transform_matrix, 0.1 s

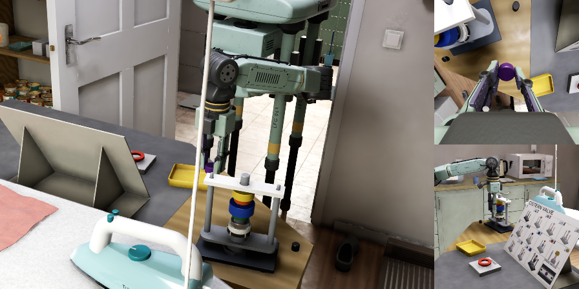R 677 199 168, 0 1 -100, 0 -100 -1, 30. Camera 1670 732 760, -80 -42 -43, -50 86 8
matrix: 1.000 -0.001 0.005 0.677 -0.001 -1.000 0.009 0.199 0.005 -0.009 -1.000 0.168; gripper: 0.030

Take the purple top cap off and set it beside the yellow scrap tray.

matrix: 0.995 -0.097 -0.001 0.656 -0.097 -0.995 -0.002 0.162 0.000 0.002 -1.000 0.129; gripper: 0.021
